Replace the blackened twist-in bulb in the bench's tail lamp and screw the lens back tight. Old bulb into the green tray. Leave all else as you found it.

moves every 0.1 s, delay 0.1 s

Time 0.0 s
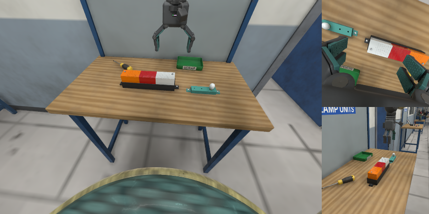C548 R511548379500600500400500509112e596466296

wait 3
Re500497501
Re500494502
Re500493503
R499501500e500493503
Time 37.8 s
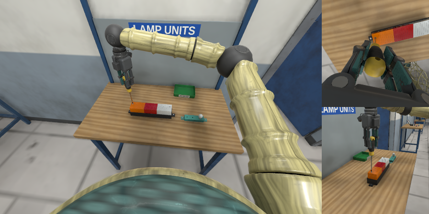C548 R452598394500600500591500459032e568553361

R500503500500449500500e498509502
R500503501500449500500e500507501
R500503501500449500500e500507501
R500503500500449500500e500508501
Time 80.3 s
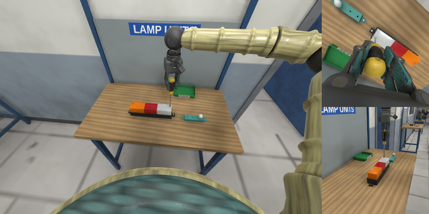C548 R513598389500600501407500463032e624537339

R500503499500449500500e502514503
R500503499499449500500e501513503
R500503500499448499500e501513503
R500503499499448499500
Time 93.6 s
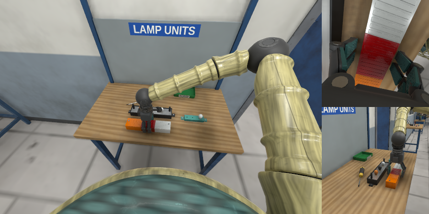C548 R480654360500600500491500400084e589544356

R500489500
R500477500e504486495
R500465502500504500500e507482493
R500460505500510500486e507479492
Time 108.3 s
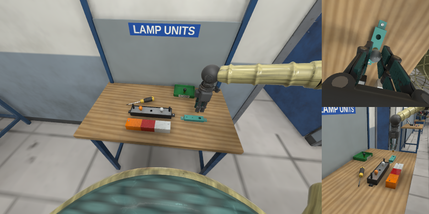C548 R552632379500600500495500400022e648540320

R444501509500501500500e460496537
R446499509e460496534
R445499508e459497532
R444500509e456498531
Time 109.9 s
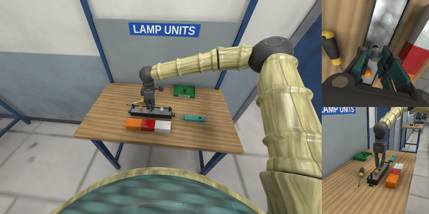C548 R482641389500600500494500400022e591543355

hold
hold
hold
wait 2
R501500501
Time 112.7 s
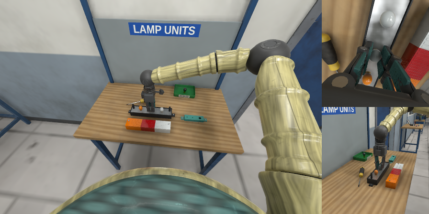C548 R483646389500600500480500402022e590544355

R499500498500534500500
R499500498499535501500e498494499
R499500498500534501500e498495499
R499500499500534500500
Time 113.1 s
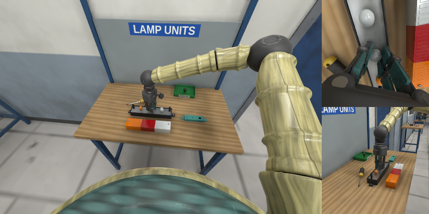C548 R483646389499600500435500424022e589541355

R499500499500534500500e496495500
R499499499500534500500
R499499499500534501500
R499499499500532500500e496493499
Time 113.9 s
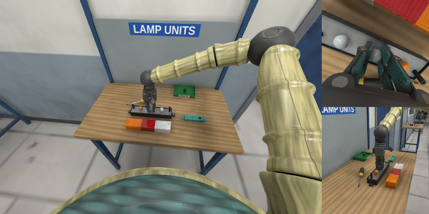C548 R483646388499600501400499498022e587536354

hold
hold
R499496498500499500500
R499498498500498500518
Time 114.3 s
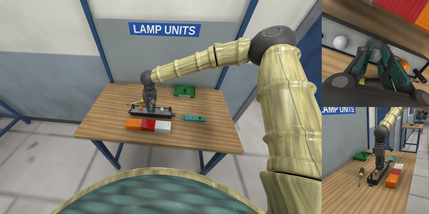C548 R483646388500600501400500498022e587536354

hold
hold
hold
R501499501
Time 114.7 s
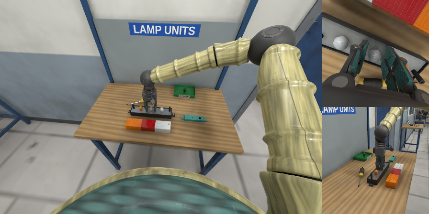C548 R482646388500600501400500497040e586536354

R500490500
R499481499500498500540e504494497
R499478494500488500540e507494496
R499482488500475500540e508495496
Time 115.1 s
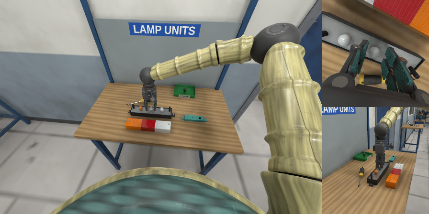C548 R482640387499600501401500489054e588533353

R498489484500466500540e507500498
R497497481499461500500e506505500
R498501480499460499500e506508501
R498500480500459499500e505508501
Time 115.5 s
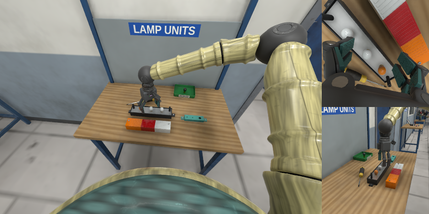C548 R482637379499600500422500437094e591535352

R498500480500459500500e505505500
R497501478499460500500e504506501
R496504472500462500500e503506501
R496507469500467500500e502505501
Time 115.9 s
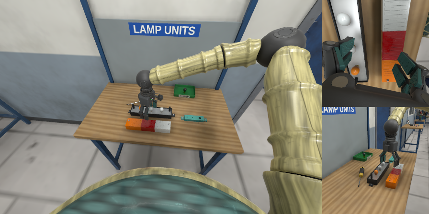C548 R481637371499600500466500406094e593537353

R497507472500480500500e499503501
R498506479500492500500e498502501
R499504489e498502501
R499502497499500500500
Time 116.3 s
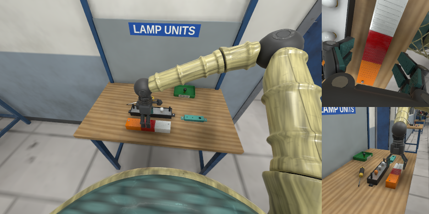C548 R480640360499600500491500400094e593538353

hold
hold
R500508500500500499490
R500518501500500499481
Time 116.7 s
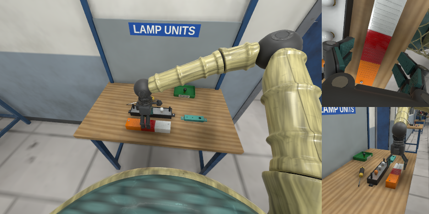C548 R480642360500600500491500400093e592539354

R500522501e497511504
R500520501500501500500e498513504
R501518500e497513504
R501516500501500500500e498509503
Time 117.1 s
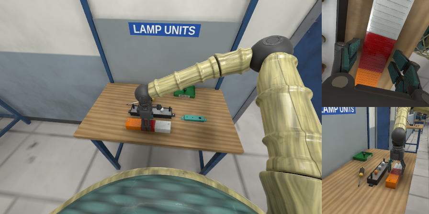C548 R480651360500600499490499400075e590544355

R500510500
hold
hold
R500499499500500500480
hold
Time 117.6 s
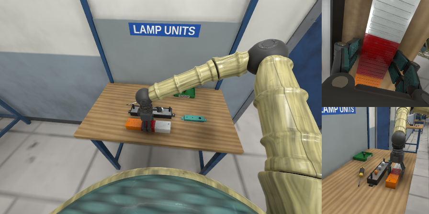C548 R480654360500600500491500400075e590545356

hold
hold
R499500500
R499500500500500500496
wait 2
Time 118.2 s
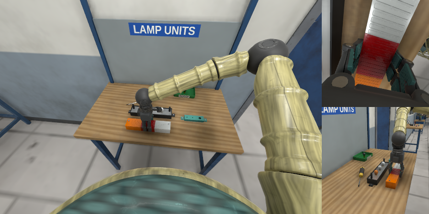C548 R480654360500600500491500400058e590545356

R500496500
R500490500
R500480500e504490496
R500471500e506485494
R500466500e507481493
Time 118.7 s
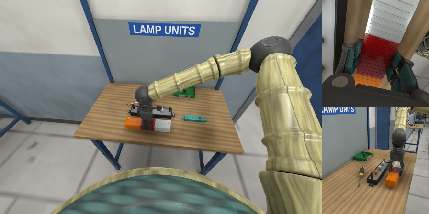C548 R480647360500600500491500400058e591540354

R500464502e506482493
R500468509e506485494
R501474520e505490496
R503485531e502499499
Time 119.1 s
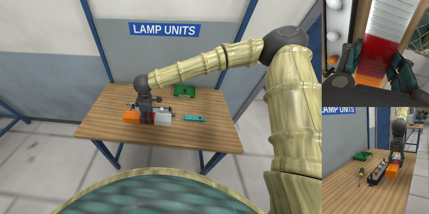C548 R480633363500600500491500400058e594534352

R505495538e501505501
R505499540e500507502
R504500539e498507503
R503504533e497507503
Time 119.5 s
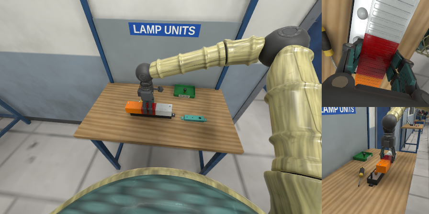C548 R482630380500600499491499400058e594537352

R502509525e497507503
R501514514e498509503
R501517505e499510503
R500517500
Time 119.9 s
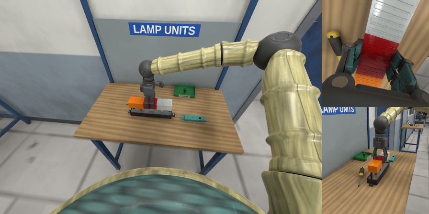C548 R483635389500600500491500400058e593541354

R499513499
R499510499
R500507499
hold
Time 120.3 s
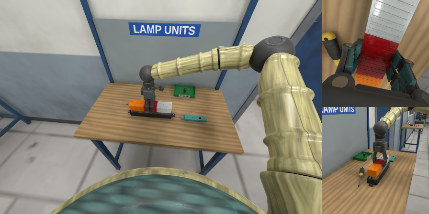C548 R483641389500600500491500400058e592543355

R500501500
hold
hold
R500500499
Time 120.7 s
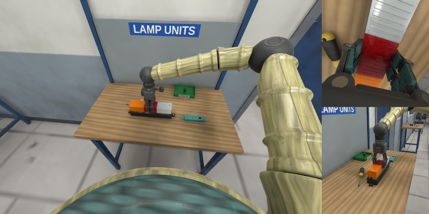C548 R483642389500600500491500400058e592543355

R500501499
R500502499
R499502499
R499502500
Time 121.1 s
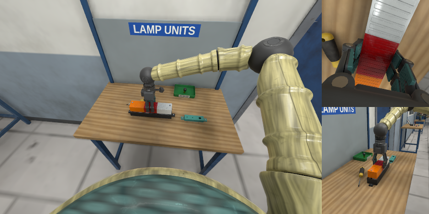C548 R483643389500600500491500400058e591544355

R500502500
hold
R500500500
hold
hold
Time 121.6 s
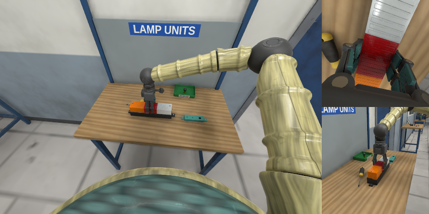C548 R483644389500600500491500400058e591544355

hold
R500499499
R500500499
Re500504501
R500501500
R500501500
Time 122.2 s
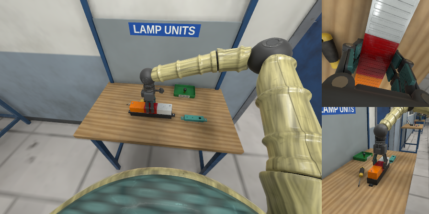C548 R483644389500600500491500400058e592545355

R500501500
R499501500
hold
R500500500
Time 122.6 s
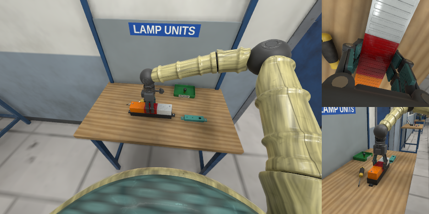C548 R482645389500600500491500400058e591546356

hold
hold
R500501500
R500503500500500500525
hold
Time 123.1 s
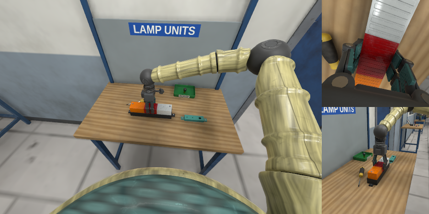C548 R483645389500600500491500400058e591546356

hold
hold
R500499499
R500491499
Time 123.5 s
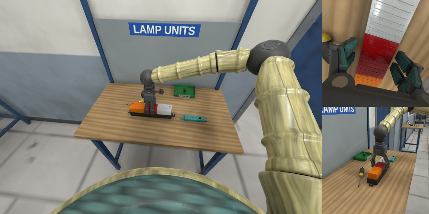C548 R483646389500600500491500400084e591546356

R499481500e503491497
R499471502500499500500e503488496
R498467506500497500500e501486496
R494474521500493500500e494493500
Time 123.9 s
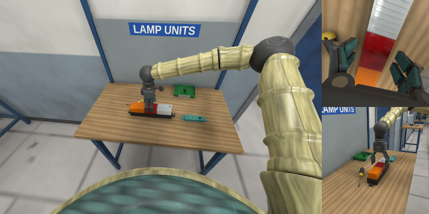C548 R482636389500600500492500400084e592540354

R490488535500488500500e484505506
R488501543500485499500e479514509
R488507545500485499500e475517510
R488511542500486500500e476518509
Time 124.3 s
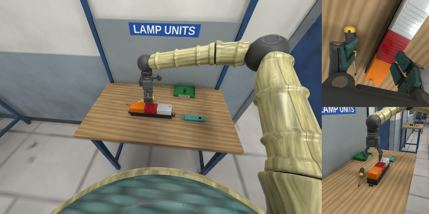C548 R478632405500600500511500401084e584545357

R490512537501487500500e478518508
R492512529501490500500
R495509520501493500500
R497505510501496500500
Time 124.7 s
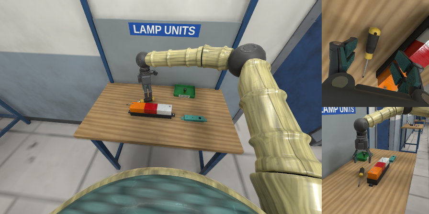C548 R474636419500600499528499404084e575552360

hold
hold
hold
R500509499500501500474
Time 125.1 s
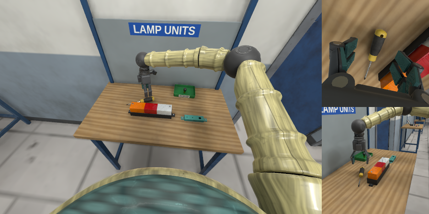C548 R473637421500600500530500405084e574552360

R500518498500501500466
R501525498e501515502
R501526498501501500500e502517502
R500525498
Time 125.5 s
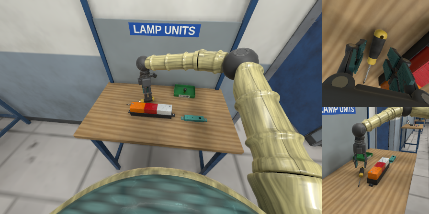C548 R474646420500600500529500404050e575557361

R500520500
R500517500
R500515499
R499509499
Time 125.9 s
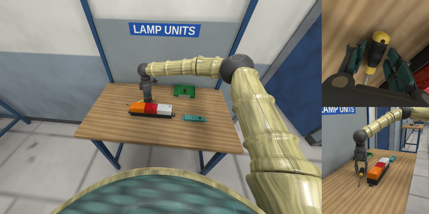C548 R474655420500600500528500404050e574561362

hold
hold
R500499500500500500480
hold
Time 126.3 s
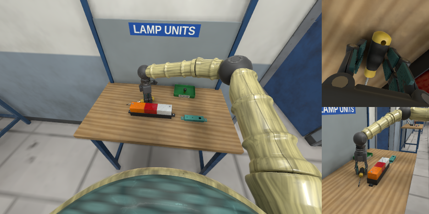C548 R474656420500600501528500404050e573561362

hold
hold
hold
hold
